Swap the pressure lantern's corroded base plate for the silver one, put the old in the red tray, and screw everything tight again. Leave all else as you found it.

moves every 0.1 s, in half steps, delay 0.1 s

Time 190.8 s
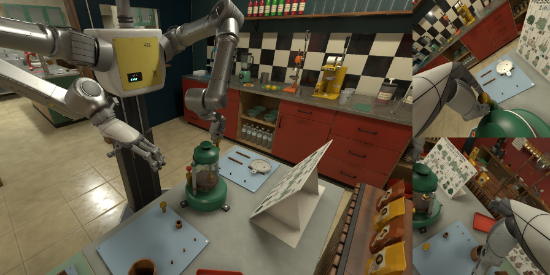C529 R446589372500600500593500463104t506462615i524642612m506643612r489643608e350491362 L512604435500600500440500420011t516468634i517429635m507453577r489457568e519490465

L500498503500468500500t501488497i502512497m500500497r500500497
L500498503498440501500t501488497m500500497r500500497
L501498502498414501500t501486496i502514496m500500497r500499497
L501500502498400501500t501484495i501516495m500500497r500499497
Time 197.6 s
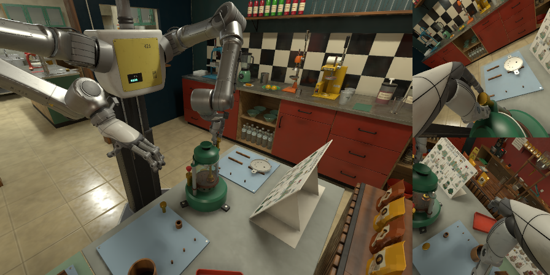C529 R446589372500600500593500463104t506462615i524642612m506643612r489643608e349491363 L512604435500600500450500413020t514474634i516424636m507453580r489457571e522493467

hold
hold
hold
hold
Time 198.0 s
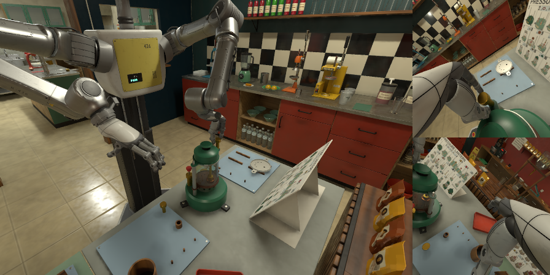C529 R446589372500600500593500463104t506462615i524642612m506643612r489643608e349491363 L512603435500600500440500420020t514474634i516424636m507453580r489457571e519490465

Lt500499500i500502500
Lt501496500i500506500
Lt501495500i500506500
Li500506500
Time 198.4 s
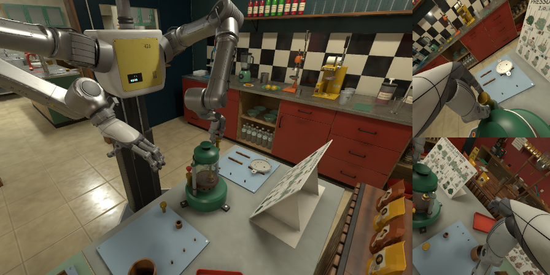C529 R446589372500600500593500463104t506462615i524642612m506643612r489643608e349491363 L512603435500600500440500420016t515472634i516427636m507453580r489457571e519490465

Lt501496500i500501499
Lt500497500
Lt500499500
Lt500495498i501511498
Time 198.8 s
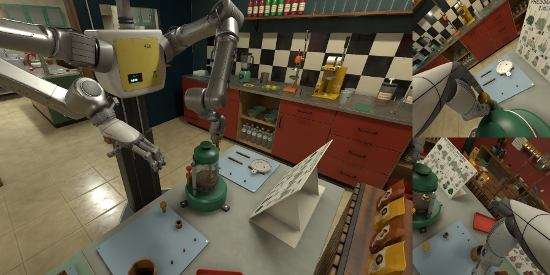C529 R446589372500600500593500463104t506462615i524642612m506643612r489643608e349491363 L512603435500600500440500420012t515469634i516427635m507453580r489457571e519490465

Lt501487496i503520495m500500497r500500497
Lt502479493i504526492
Lt502480494m500500496r500500497
L498498501500482500500t502479493m500500497r500500497
L498498501500458500500t502479493m500500497r500500497
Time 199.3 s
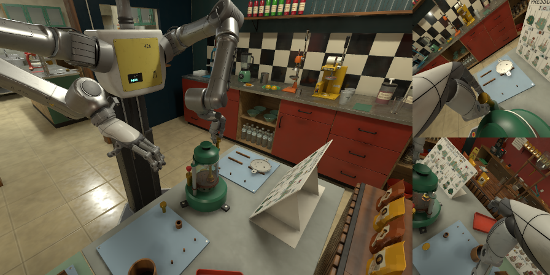C529 R446589372500600500593500463104t506462615i524642612m506643612r489643608e349491363 L512603435500600500440500420010t516468634i516430635m507453577r489456568e519490465

R500498503 L500498503498432501500t502479493m500500497r500500497
L500498503498408501500t502480493m500500497r500499497
L500500503498396501500t501480493m500500497r500499497
L500498503498394501500t501480493m500500497r500499497e542534535
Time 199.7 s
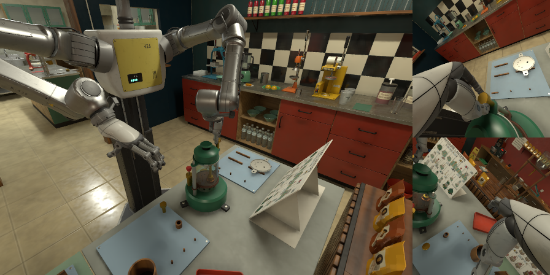C529 R446589372500600500593500463104t506462615i524642612m506643612r489643608e349491363 L512603435501600500485500401010t516467634i516430635m507453573r489456564e524496468

L500498503498396501500t501480493m500500497
L500498503498396501500t502479493m500499497r500499498
L500498503498394501500t502479493
L500498503498394501500t502479493r500498499
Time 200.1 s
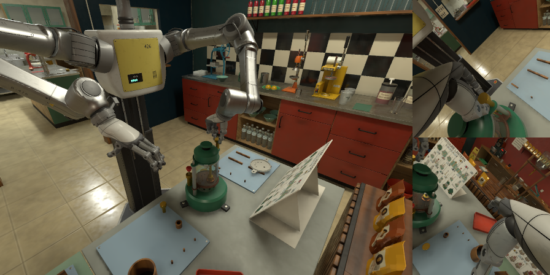C529 R446589372500600500593500463104t506462615i524642612m506643612r489643608e349491363 L512603435501600500561500421010t516468634i516431635m507453569r489455561e534501478

L500498503498394501500t502478493i504522492e547502577
L500498503496396501500t502478493
L499498506496396501500t502478493
L499498506496394501500t502478493
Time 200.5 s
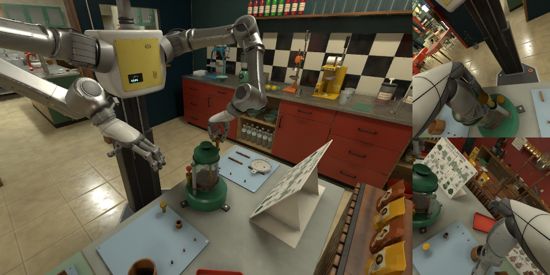C529 R446589372500600500593500463104t506462615i524642612m506643612r489643608e349491363 L512603435501600501599499490011t515468634i517431635m507452568r489453560e545501495

L499498506498394501500t502478493
L499498506498394501500t502477493
L496498505497396500500t502478493
L496498505496396498500t502477493
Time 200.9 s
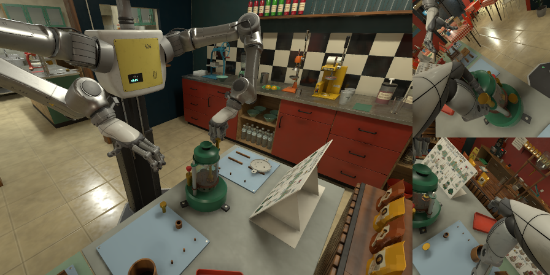C529 R446589372500600500593500463104t506462615i524642612m506643612r489643608e349491363 L513603435500600501576499565011t515469634i517432635m507452568r489453560e550497512

L496498505497396500500t502477493
L495498504497394500500t502477493
L494498502498394497500t503477493i503521493e505532486
L495498504500396497500t503477492e507558480
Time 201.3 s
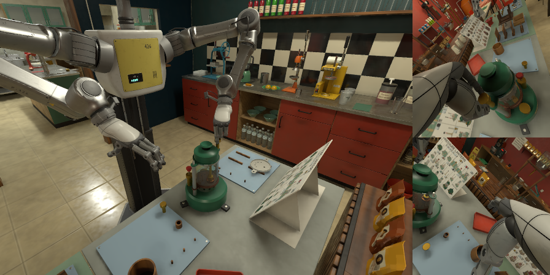C529 R446589373500600500593500463104t506462615i524642612m506643612r489643608e349491363 L513603435499600500504500600011t515469634i517432635m507452568r489453560e550494515

L494498505500396497500t503477492i502519493
L492500503500396497500t503477492i502520492e479538417
L494498502500396497500t503477492e472524408
L494498502500396497500t503477493
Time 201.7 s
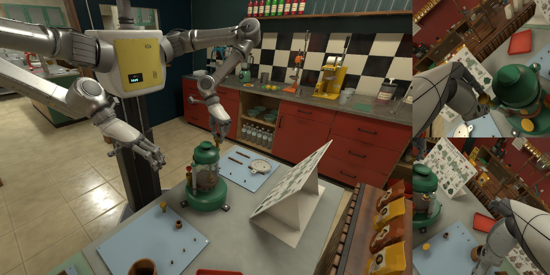C529 R446589373500600500593500463104t506462615i524642612m506643612r489643608e349491363 L513603435498600500431499572011t515469634i517432635m507452568r489453560e549504506

L493498500502396496500t503477493e463530412
L496498501502398496500t503477493
L494498499502432496500t503477493i503521493e473520448
L496498501502474499500t503477492
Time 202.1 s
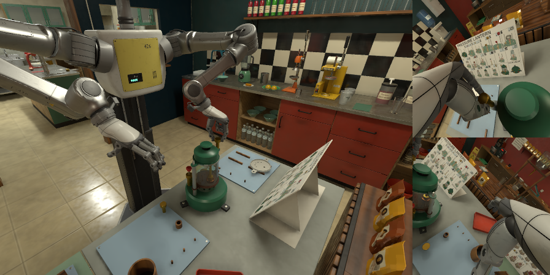C529 R446589372500600500593500463104t506462615i524642612m506643612r489643608e349491363 L513603436499600499400499501011t515469634i517431635m507452568r489453560e543510490

hold
Lt503479493
Lt503482494i503519494
L497498500500508500500t501492498i501508498
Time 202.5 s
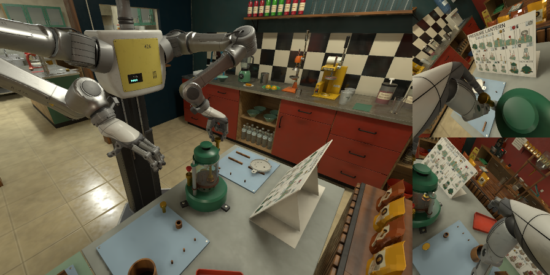C529 R446589372500600500593500463104t506462615i524642612m506643612r489643608e349491363 L512603436500600500401500489010t516468634i517430635m507452568r489453560e541511487

L498498501500518500500t500501500i500501500
L498498501500536500500i500500499
L498498501500556500500t500501500i501500500e514484527
L500498503500576500500t500501500i501500500
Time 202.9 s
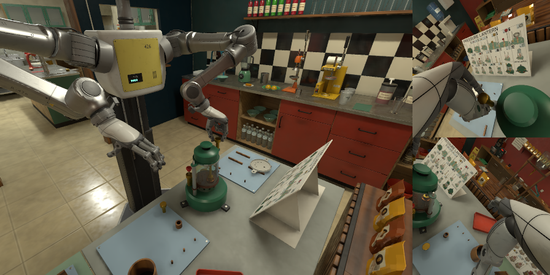C529 R446589372500600500593500463104t506462615i524642612m506643612r489643608e349491363 L512603435500600500400500504013t515469634i516428636m507452568r489453560e542510489

L501498504498594501500t500502500i501499500e531474570
L502500506498602501500t499505500i500496500m500501502r500501502
L501498504498604501500t499505500m500501506r500502506e530476588
L501498504498604501500i499497500m499500506r500503507
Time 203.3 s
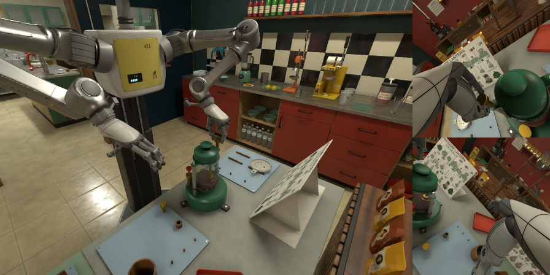C529 R446589372500600500593500463104t506462615i524642612m506643612r489643608e349491363 L512603435501600501424500565016t515472634i517427636m507452568r489453561e548505502

L501498504498604501500t500501500m499500507r500502507e517476578
L501498504498604504500m499500506r500501505
L500498503500604503500m500500505
L500498503500604503500r500500502
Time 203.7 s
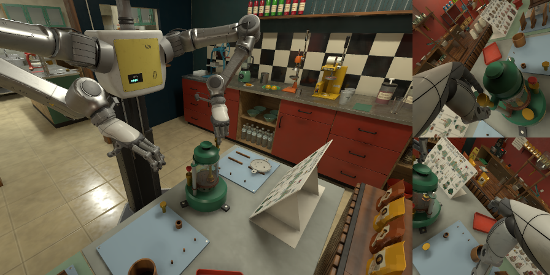C529 R446589372500600500593500463104t506462615i524642612m506643612r489643608e349491363 L512603435502600500492500600021t514475634i516423636m507453577r489456569e551499517

L501496502500604503500m500500502
L501496502500604503500e489490460
L500498503501604502500
L500500503504604502500
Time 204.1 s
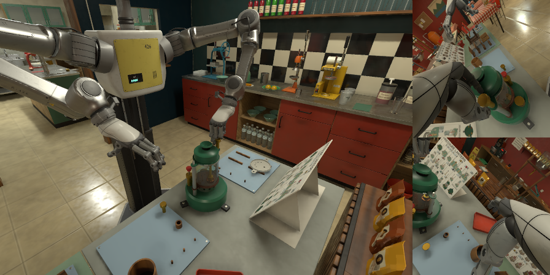C529 R446589372500600500593500463104t506462615i524642612m506643612r489643608e349491363 L512603435501600499565500576021t514475634i516423636m507453580r489456571e550494514

L498498501504604502500e480526425
L498496501503604500500
L500498503503604500500e473538422
L498498501503602500500
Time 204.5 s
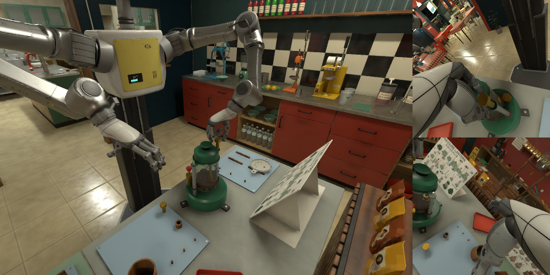C529 R446589372500600500593500463104t506462615i524642612m506643612r489643608e349491363 L512603435501600499600499506020t514475634i516423636m507453580r489456571e546498499

L500500503502602499500
L498498501502604499500
L497498502503604498500
L497498502503604498500
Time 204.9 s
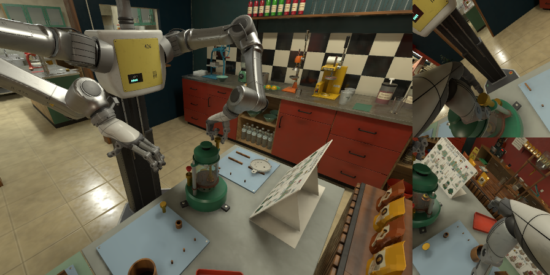C529 R446589372500600500593500463104t506462615i524642612m506643612r489643608e349491363 L512603435499600498575499434020t514475634i516423636m507453580r489456571e538502483

L498498501502604496500
L498498504500604497500e444472444
L498498504502604499500
L498498504503604498500
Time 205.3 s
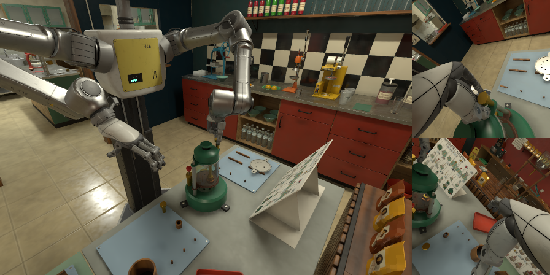C529 R446589372500600500593500463104t506462615i524642612m506643612r489643608e349491363 L512603435500600499506499400020t514475634i516423636m507453580r489456571e527498471

L498498504500602497500
L500496503500568497500
L498496501502528499500
L500498503500506500500
